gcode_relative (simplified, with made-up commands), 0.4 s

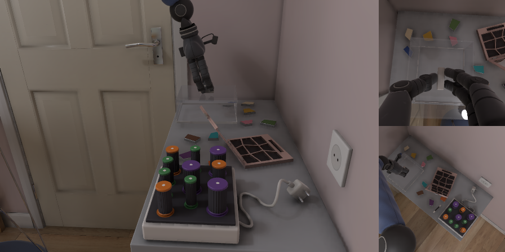R 880 228 127, 29 -2 -96, -10 -100 0, 10, tips 0 -19 175, 15 13 177, -15 14 177. Base. Camera 833 -799 441, -2 91 -41, 100 0 -3

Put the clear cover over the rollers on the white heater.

G91 G1 X-2.9 Y-14.7 Z92.3 A0.1 B0.1 C-8.3 S0.0
